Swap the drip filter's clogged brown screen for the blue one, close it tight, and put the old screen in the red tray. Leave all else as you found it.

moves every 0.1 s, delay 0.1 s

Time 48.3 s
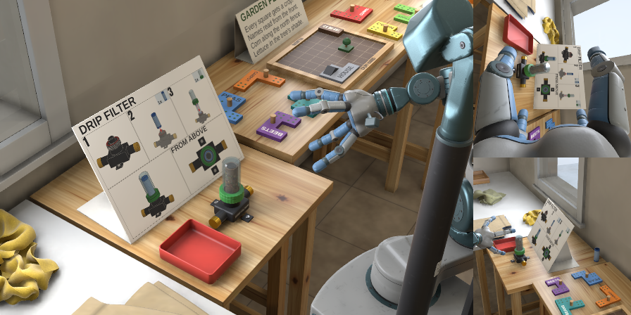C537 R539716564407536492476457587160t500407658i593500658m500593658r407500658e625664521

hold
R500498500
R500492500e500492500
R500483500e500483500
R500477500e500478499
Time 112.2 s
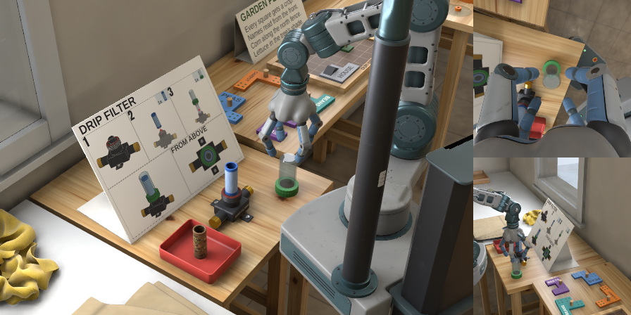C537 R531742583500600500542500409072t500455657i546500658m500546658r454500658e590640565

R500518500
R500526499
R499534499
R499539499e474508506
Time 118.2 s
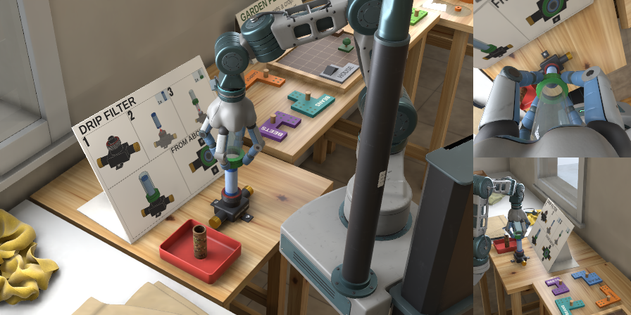C537 R496734562500600500594500465051t500465656i535500657m500535657r465500657e564643567

R500525500500494500500
R500529500500493500500
R500530500500492500500
R500529500500492501500
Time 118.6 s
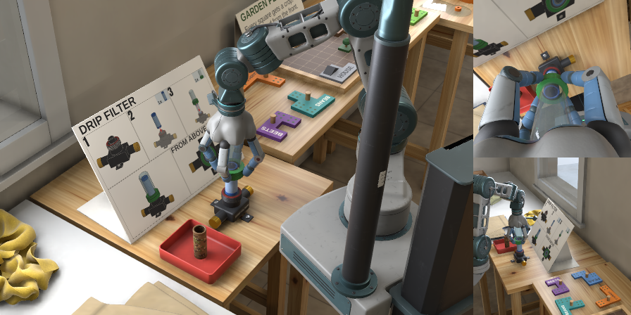C537 R496746562500600500597500474051t500465656i535500657m500535657r465500657e558645567

R501526500500493501500
R501519500
R500513500500499500500
R500509500
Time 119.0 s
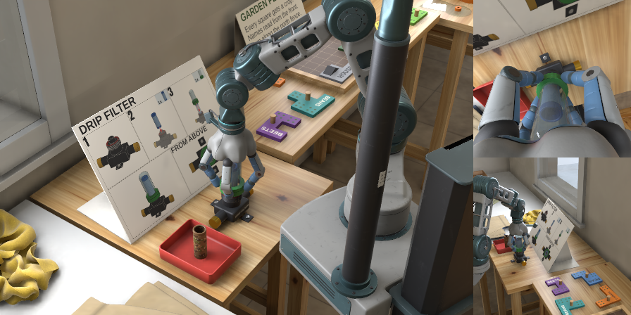C537 R496756562500600500598500482051t500465656i535500657m500535657r465500657e553647566

R500507500
hold
R501503500
hold
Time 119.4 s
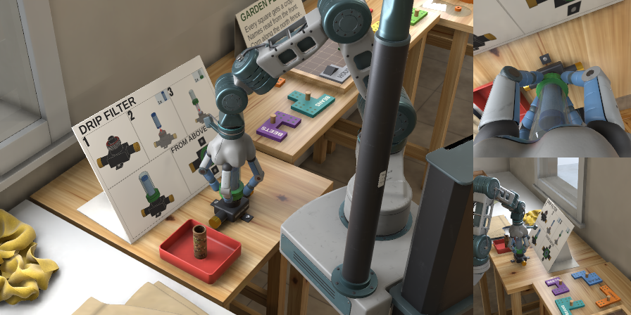C537 R496757562500600500598500482051t500465656i535500657m500535657r465500657e552647566

Rt500526488i457500475
R501503500500504500500
R501503500500523500500
R501504500500544500500
R501504500500553500500
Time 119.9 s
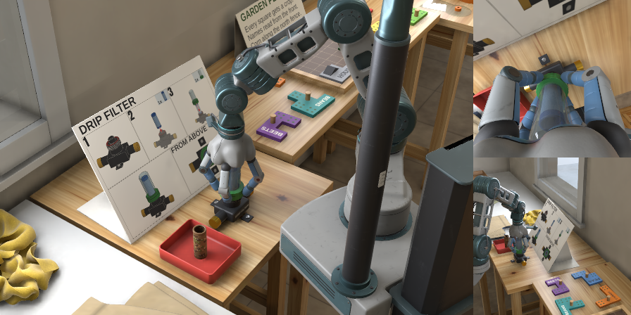C537 R496757562500600500595500468051t500465656i535500657m500535657r465500657e552647566

R501504500500555500500e502504498
R501504500500556500500e502505498
R501503500500557500500e500503499
R500504500500556500500
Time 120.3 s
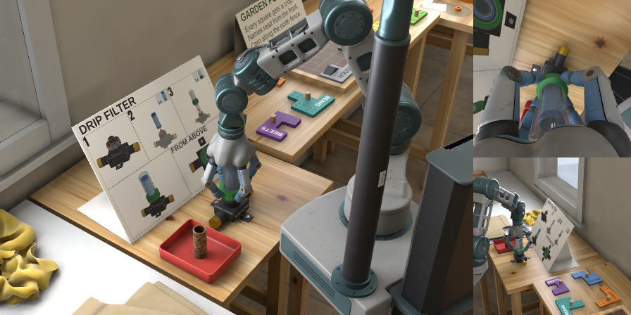C537 R496758562500600500533500406051t500465656i535500657m500535657r465500657e553648566

R500504500500556500500
R501503500500556500500
R500504500500556500500e501505498
R500504500500556500500e501505498
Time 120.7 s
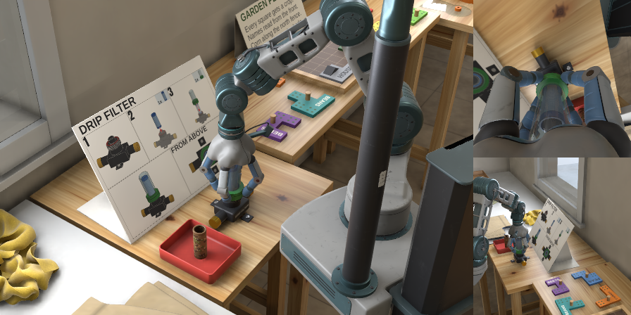C537 R496758562500600500452500412051t500465656i535500657m500535657r465500657e554649566

R501503500500556500500e500504498
R500504500500556499500
R500504500500556499500
R501504500500556500500
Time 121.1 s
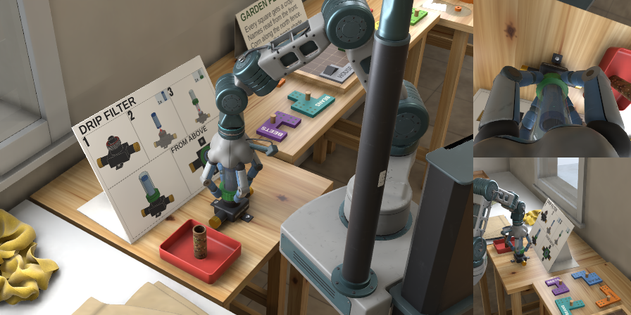C537 R496758562500600500403500476051t500465656i535500657m500535657r465500657e554650565

R501504500500556500500
R501504500500556500500e501505498
R501504500500555499500e501506497
R501503501500556499500e501505498
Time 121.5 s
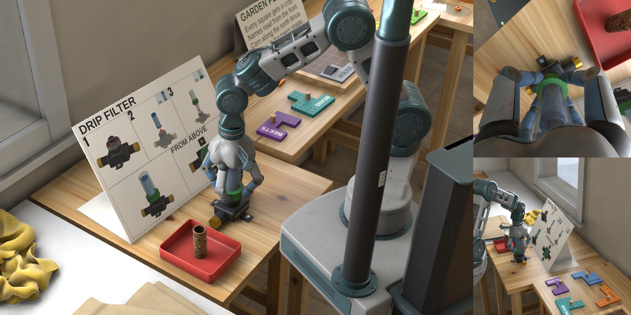C537 R496758562500600500417499556051t500465656i535500657m500535657r465500657e555651564

R501504501499556500500
R501504501499556500500
R501504501500556500500
R501504500500556499500
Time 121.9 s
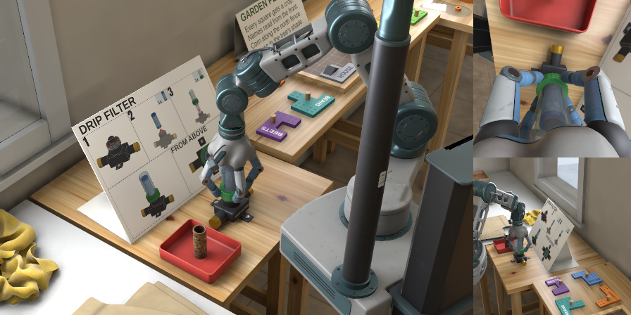C537 R496758562499600500485500599051t500465656i535500657m500535657r465500657e556652564

R501504500500556499500
R501504501499556500500
R501504501500556500500
R501504500500556500500
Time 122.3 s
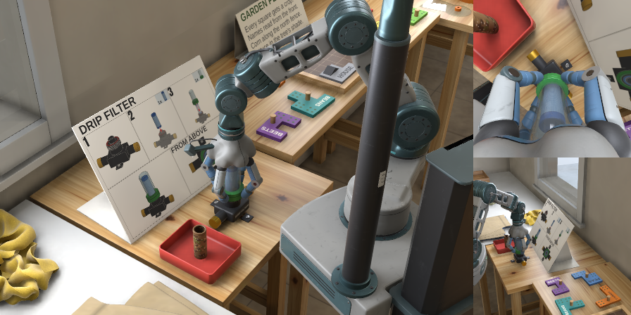C537 R496758562499600500563500578051t500465656i535500657m500535657r465500657e556653563

R501504501500552500500
R501503501499533500500
R501503501499513500500
hold
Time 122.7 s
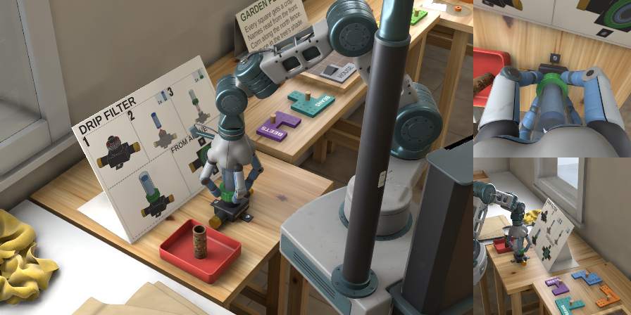C537 R496758562500600500596500529051t500465656i535500657m500535657r465500657e556653563

Rt500526489r542500476
Rt500520493i466500483m500466484r533500484
R501504500500500500500t500507498i488500496m500488496r512500496
Rt500499500i501500500m500501500r499500500
R501504501500499500500t500497500i503500500m500503500r497500500
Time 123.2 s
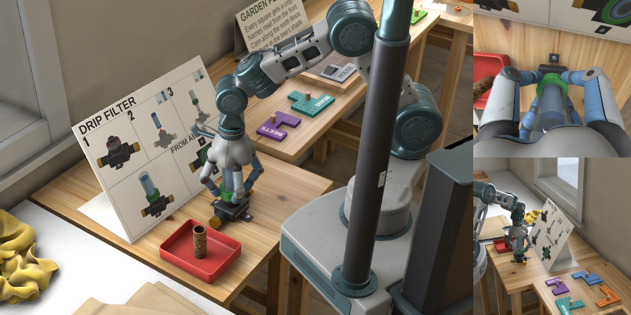C537 R496758562499600500596501528053t500464657i537500657m500536657r464500657e556653563

Rt500496500i504500500m500504500r496500500
R501502501500497500500
R500500500500492500500
R499499499500477500500m500502500r499500500
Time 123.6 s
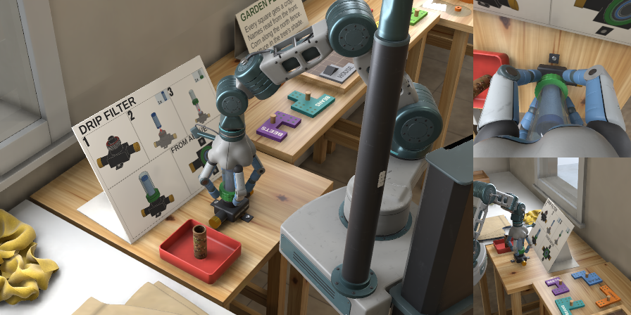C537 R496759563500600500594500534061t500460657i540500657m500540657r460500657e556653563

R499499500500461500500t500499500i501500500r498500500
R500499500500451500500i502500500m500502500
R501500500500447500500t500498501
R500500500500445500500i501500501r499500501e498499501
